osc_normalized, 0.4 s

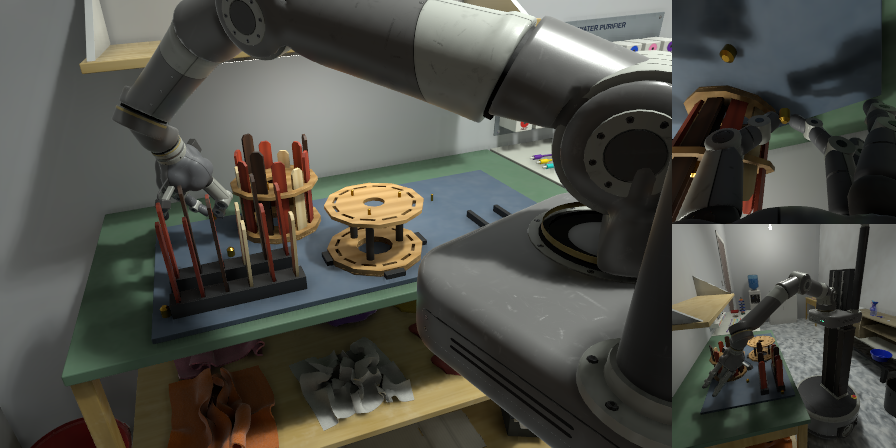R 817 159 85, 28 -37 -88, 80 60 0, 11, tips 0 -18 176, 30 108 169, 0 17 178, -30 107 170. Base. Camera -137 426 521, 76 -46 -46, -55 -84 -6

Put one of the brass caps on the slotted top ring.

[-0.156, -0.032, 0.553, 0.000, -0.023, -0.016, 1.00, 0.000, 0.018, -0.002, 0.000, -0.045, 0.028, 0.000, -0.030, -0.012, 0.000, -0.039, 0.022, 0.000, 0.000, 0.000]
